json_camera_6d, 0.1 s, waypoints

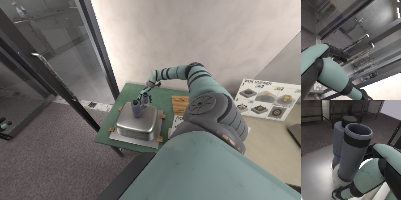R -35 17 720, 12 95 29, -97 17 -16, 61, tips 12 2 105, 18 76 105, 3 76 106. L -453 66 306, 32 -78 54, 91 8 -41, 81, tips 13 10 103, 18 -89 104, 3 -89 105. Base. Head -46 49. Camera 783, 1 -65 -76
{"right": {"position": [-0.035, 0.017, 0.720], "rotation": [0.198, 0.266, -0.944, -0.973, 0.168, -0.156], "gripper": 0.061, "thumb": [0.012, 0.002, 0.105], "index": [0.018, 0.076, 0.105], "middle": [0.003, 0.076, 0.106]}, "left": {"position": [-0.453, 0.066, 0.306], "rotation": [-0.277, -0.623, -0.731, 0.907, 0.082, -0.414], "gripper": 0.081, "thumb": [0.013, 0.010, 0.103], "index": [0.018, -0.089, 0.104], "middle": [0.003, -0.089, 0.105]}, "base": [0.000, 0.000, 0.000], "head": [-0.802, 0.853]}

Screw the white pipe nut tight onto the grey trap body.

{"right": {"position": [-0.035, 0.016, 0.720], "rotation": [0.191, 0.267, -0.945, -0.975, 0.161, -0.152], "gripper": 0.033, "thumb": [0.013, 0.020, 0.104], "index": [0.017, 0.059, 0.105], "middle": [0.003, 0.063, 0.105]}, "left": {"position": [-0.452, 0.066, 0.306], "rotation": [-0.277, -0.623, -0.732, 0.907, 0.083, -0.414], "gripper": 0.081, "thumb": [0.013, 0.010, 0.103], "index": [0.018, -0.089, 0.104], "middle": [0.003, -0.089, 0.105]}, "base": [0.000, 0.000, 0.000], "head": [-0.788, 0.846]}
